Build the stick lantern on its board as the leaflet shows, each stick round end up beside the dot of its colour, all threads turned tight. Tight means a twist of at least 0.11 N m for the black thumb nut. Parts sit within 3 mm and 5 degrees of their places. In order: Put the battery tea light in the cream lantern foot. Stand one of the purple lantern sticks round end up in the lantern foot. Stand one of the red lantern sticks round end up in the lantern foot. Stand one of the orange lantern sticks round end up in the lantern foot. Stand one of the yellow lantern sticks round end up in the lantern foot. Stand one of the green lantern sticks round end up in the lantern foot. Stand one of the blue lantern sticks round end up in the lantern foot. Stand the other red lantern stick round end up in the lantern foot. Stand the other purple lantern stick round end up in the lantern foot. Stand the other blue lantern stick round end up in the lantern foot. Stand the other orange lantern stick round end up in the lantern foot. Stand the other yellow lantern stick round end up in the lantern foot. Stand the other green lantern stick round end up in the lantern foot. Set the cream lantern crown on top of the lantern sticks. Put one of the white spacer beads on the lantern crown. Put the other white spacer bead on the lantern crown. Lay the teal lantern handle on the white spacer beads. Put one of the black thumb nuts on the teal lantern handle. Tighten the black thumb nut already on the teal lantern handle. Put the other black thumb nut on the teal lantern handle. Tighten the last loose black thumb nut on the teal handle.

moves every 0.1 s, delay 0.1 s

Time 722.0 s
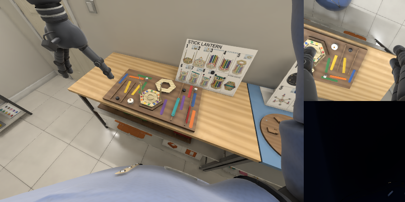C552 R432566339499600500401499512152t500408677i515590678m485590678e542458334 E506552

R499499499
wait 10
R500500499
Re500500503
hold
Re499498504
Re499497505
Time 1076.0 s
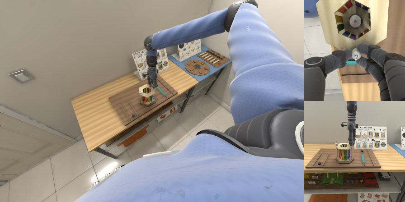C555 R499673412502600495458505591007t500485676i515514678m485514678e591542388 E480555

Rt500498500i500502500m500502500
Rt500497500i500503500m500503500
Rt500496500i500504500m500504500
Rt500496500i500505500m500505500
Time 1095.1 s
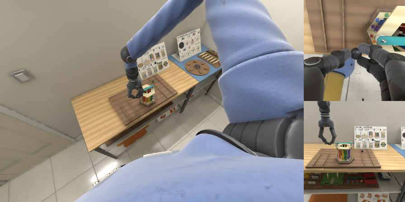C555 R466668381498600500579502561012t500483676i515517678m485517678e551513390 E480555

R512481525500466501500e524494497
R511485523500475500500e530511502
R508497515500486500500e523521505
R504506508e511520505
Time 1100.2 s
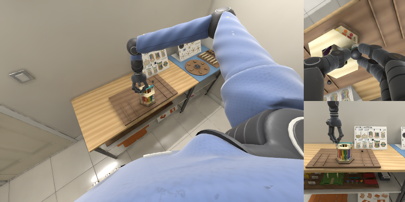C555 R474667395499600501400499503011t500482676i515516678m485517678e577551393 E480555

R499499497500547500500
R498498497500547500500
R498498498500547500500e503511499
R499499498500540500500
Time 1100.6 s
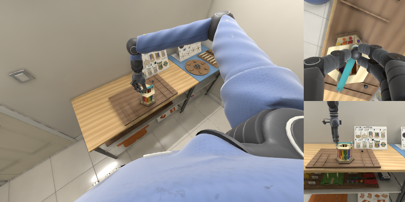C555 R474666394499600501427499568011t500483676i515516678m485517678e578554392 E480555

R499499498500521500500
hold
hold
Rt500506498i500496499m500496499
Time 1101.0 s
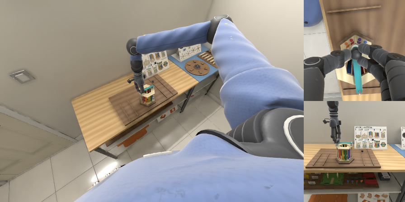C555 R473667394499600501456499590011t500483676i515516678m485517678e578556392 E480555

Rt500503499i500498499m500498499
Rt500499500i500501500m500501500
Rt500498500i500502500m500502500
Rt500497500i500503500m500503500
Rt500496500i500504500m500504500
R499498498500501500500i500504500m500504500
Rt500497500
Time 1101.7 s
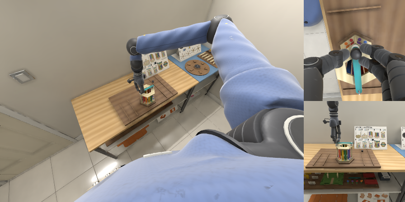C555 R473667394499600501456499590020t500478676i515521678m485521678e578556392 E480555

R500499499501499500500t500498500
R500498499501484500500t500498500e501496500
R500497499500465500500
R500496500500456500500e499491501
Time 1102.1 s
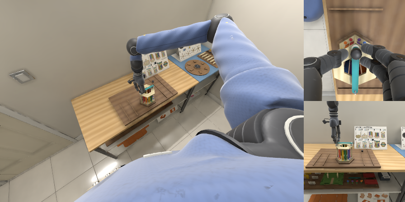C555 R473667394499600501441498581024t500476676i515523678m485523678e578555392 E480555

R500498500500454500500e499490501
R500498500500454500500i500501500
R500498500500454499500
R500499500500454499500
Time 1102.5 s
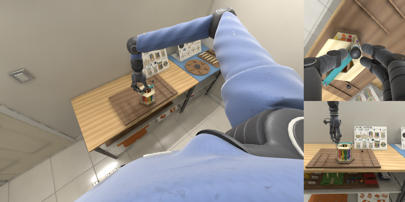C555 R474665394499600501403499524025t500475676i515523678m485523678e578550392 E480555

R499498500500454500500
R499498500500454500500e497489500
R499499500500453500500
R498499500500452500500
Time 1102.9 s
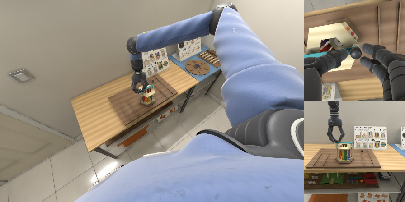C555 R474665395499600501411500455025t500475676i515524678m485523678e576546393 E480555

R498499499500452500500e495491500
R498498499501452500500
R498498499501452500500
R499498499500452500500e494490500
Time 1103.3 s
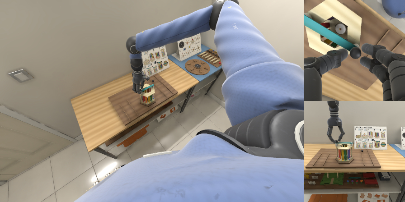C555 R473664395499600501464501407025t500475676i515524678m485523678e574541393 E480555

R499499498500452499500
R497498499500452500500
R498499498500452500500e496491500
R498498498500452500500
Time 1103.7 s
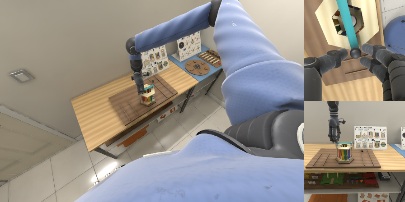C555 R473666395499600501536501407025t500475676i515524678m485523678e572537393 E480555

R499498497500452500500
R499499497500452500500e494487499
R499498498501451500500
R499498498501451500500
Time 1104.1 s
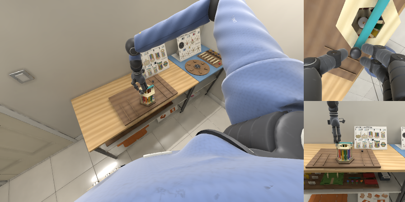C555 R472666395499600501590501456025t500475676i515524678m485523678e569532393 E480555

R499498497500452500500
R500499497500452500500e495490499
R500498497500452500500
R500498497500452500500
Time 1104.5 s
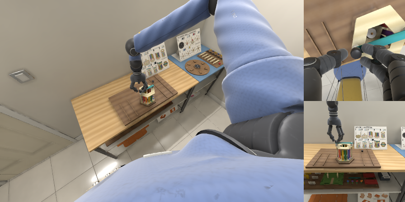C555 R472666394499600501596501528025t500475676i515524678m485523678e567526392 E480555

R500499497500452500500e492487498
R501500498500452499500
R500500498500455499500t500504500i500496500m500496500
R499499499500472500500i500495500m500495500
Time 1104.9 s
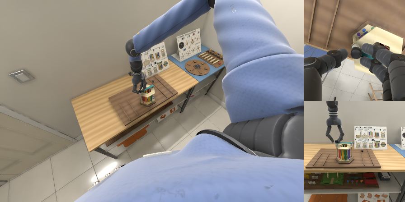C555 R472666394500600501553499585025t500475676i515524678m485523678e563520391 E480555

R500499499t500504500
R500499499500499500500t500504500i500495500m500495500
Rt500504500i500495500m500495500
R499499498t500504500i500495500m500495500
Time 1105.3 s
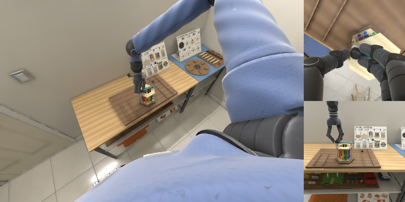C555 R472667394499600501538499592015t500480676i515518678m485518678e562518391 E480555

Rt500501499i500499499m500499499
Rt500504498i500497498m500497498
Rt500507497i500495497m500494497
hold
R499498498500503500500
R499498499500521500500
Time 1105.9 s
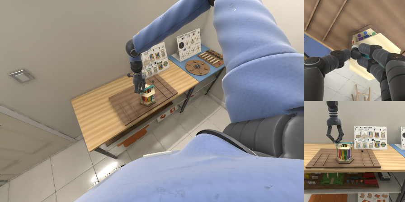C555 R472667394499600501539499592012t500482676i515517677m485517678e562518391 E480555

R498499499500540500500e506512502
R498499499500548500500
R498498500501549500500i500495499
R499499500501549500500
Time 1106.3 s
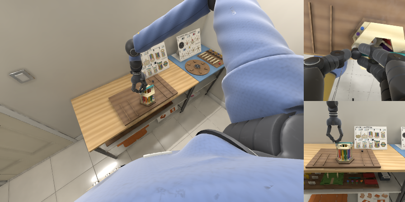C555 R472666394499600501583500555012t500482676i515517677m485517678e564522392 E480555

R499499500500550500500e509515502
R499498500500549501500
R499499500500549500500
R499499500500549500500e506514501
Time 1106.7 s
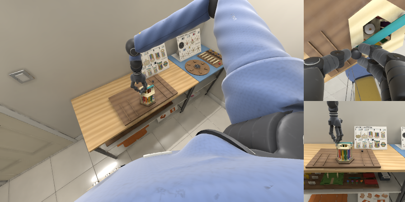C555 R472667395499600501599501483012t500482676i515517678m485517678e568529392 E480555

R500499499500549500500
R500499499500549500500
R500498499500549500500e507515501
R500499499500548500500
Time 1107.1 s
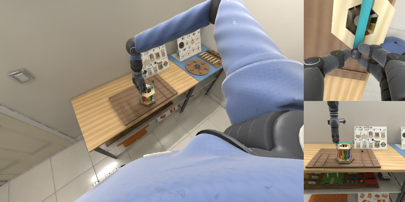C555 R472667395499600500561501420012t500482676i515517678m485517678e571535393 E480555

R500499499500547500500e505511500
R501500499500547500500
R501499499500547500500
R500499498500547500500e505511500
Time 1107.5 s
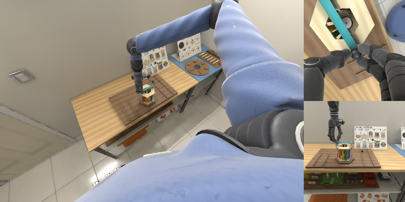C555 R473667396499600501492501400011t500483676i515517678m485516677e573540393 E480555

R500500498500547500500
R500500498500547500500
R501500498500548500500
R500499497500548500500
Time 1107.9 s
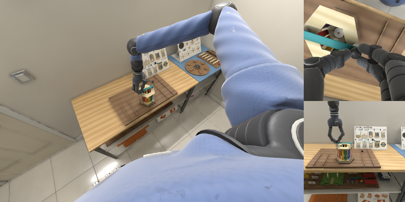C555 R473667395499600501429500430011t500482676i515517678m485516677e575545393 E480555

R500500497500547500500
R500500497500547500500e502506500
R499499497500547500500
R499499497500547500500
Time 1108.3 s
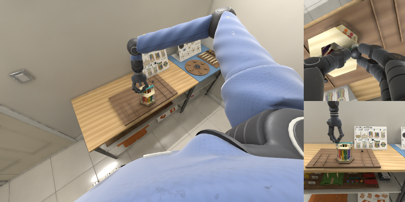C555 R474667395499600501400499495011t500482676i515516678m485516677e577550392 E480555

R499500497500547500500e504512499
R499500497500547500500
R498499497500547500500e503510499
R498500497500547500500
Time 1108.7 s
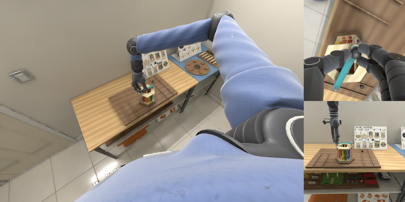C555 R474667394499600501422499562011t500482676i515516678m485516677e577553392 E480555

R499500498500535500500
R499499498500515500500
hold
hold
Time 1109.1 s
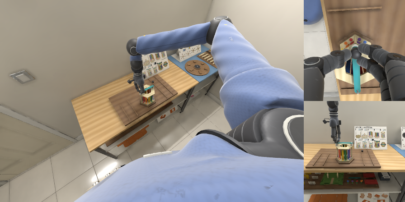C555 R473668394500600501453499588013t500482676i515517678m485517678e578557392 E480555

Rt500504499i500496499m500497500
Rt500501500i500499500m500499500
Rt500499500i500501500m500501500
Rt500498500i500502500m500502500
Rt500496500i500504500m500504500
Rt500496500i500504500m500504500
Ri500504500
Rt500498500m500502500
Ri500502500m500502500
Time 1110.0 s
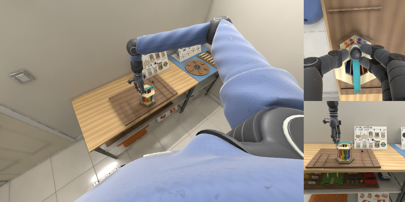C555 R473668394500600501452499588021t500478676i515521678m485521678e578557392 E480555

Rt500498500
R499499499500496500500
R500498499500478500500m500501500
R500497499500461500500
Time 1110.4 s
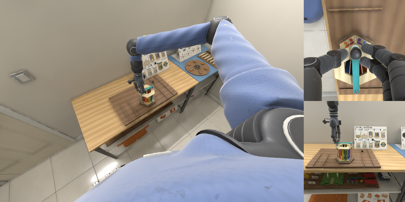C555 R473668394499600501446499584025t500476676i515523678m485523678e578557392 E480555

R500497500500454500500e502492500
R500498500500453500500
R500498500500453500500
R500499500500453500500e498490501
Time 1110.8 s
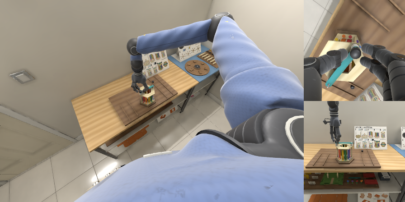C555 R474667394499600501405499530025t500475676i515523678m485523678e578554392 E480555

R499499500501453500500
R499498500501453500500
R499498499500453499500e497492501
R498498500500453499500
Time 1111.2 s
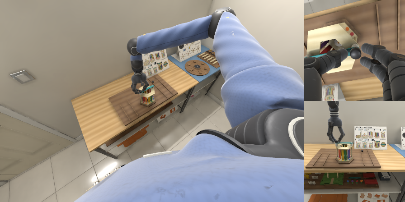C555 R474667395499600501408499460025t500475676i515523678m485523678e577550392 E480555

R498498500500453500500e496491500
R498499500500453500500
R499498499500453500500
R499498499500453500500e496491500
